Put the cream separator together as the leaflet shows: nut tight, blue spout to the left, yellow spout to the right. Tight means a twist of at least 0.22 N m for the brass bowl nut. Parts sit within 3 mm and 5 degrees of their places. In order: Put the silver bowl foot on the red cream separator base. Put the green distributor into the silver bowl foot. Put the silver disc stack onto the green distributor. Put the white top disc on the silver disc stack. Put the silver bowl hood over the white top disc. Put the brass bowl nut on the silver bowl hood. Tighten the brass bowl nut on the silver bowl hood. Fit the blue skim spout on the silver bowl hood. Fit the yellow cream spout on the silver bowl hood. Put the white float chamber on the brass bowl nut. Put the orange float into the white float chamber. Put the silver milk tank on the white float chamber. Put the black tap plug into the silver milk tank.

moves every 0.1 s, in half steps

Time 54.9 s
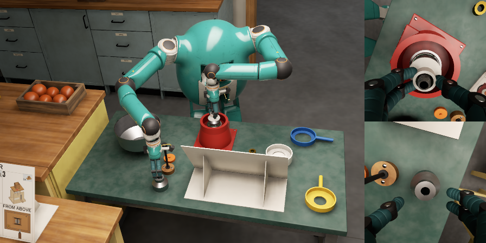C537 R442816580500600500502500400065t500459645i512540646m488540646e411751647 L508801653498600503519503402024t500522644i512480646m488481646e583743646

L500520500
L500510500
L500504500
hold
hold
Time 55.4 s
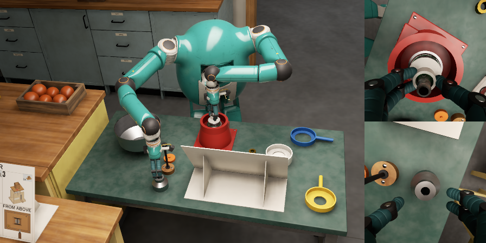C537 R442816580500600500502500400065t500459645i512540646m488540646e411751647 L508803653497600503519503402024t500521644i512480646m488481646e583744646

R500518500t500509500i500491500m500492500 L500502500t500488496i500510497m500510497
R499536501t500512500i500488500m500488500 L500500500t500500501i500501500m500501500
R499546501t500512500i500488500m500488500 Lt500501500i500499500m500499500
R499546499t500512500i500488500m500488500 L501496499t500502500i500497500m500497500
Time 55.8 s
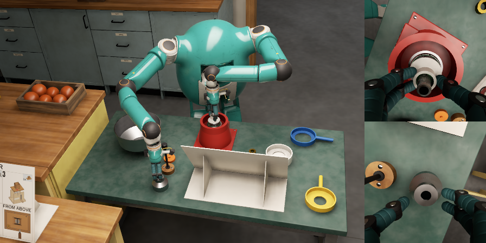C537 R442823580500600500502500400045t500469645i512531646m488531646e411755647 L508803653497600503519503402027t500524645i512479646m488479647e583744646

R500538500t500511500i500488500m500488500 L501480499t500503499i500496500m500496500
R503524500t500504500i500498500m500497500 L500462500t500508500i500491500m500490500e499470501
R500514500t500512496i500493498m500493498 L500458500t500517500i500483500m500482500
Rt500522491i500487495m500485495 L499464499t500524501i500477500m500476500
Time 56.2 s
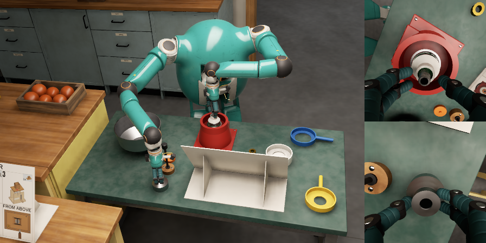C537 R442828580500600500502500400036t500473646i512525647m488527647e412757647 L508796653497600502519503402043t500531645i512471646m488471647e583739646

Rt500527489i500482494m500480493 L499478499t500527501i500473500m500473500
Rt500525489m500480493 Lt500526500i500473500m500472499
Rt500527489i500481494m500478493 Lt500529500i500471500m500473500
L500500500t500519499i500482500m500483500
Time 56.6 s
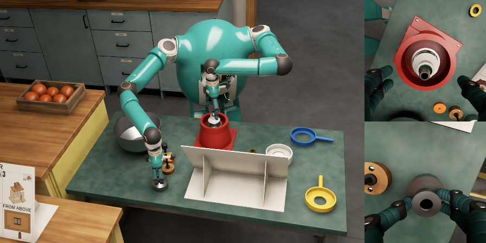C537 R442829581500600500502500400034t500475645i512524646m488526646e412757647 L508794653497600503519503402109t500564646i512438647m488438647e583738646

Lt500512499i500488499m500488499
Lt500503499
hold
R499498499 L503498500t500495500i500504500m500504500
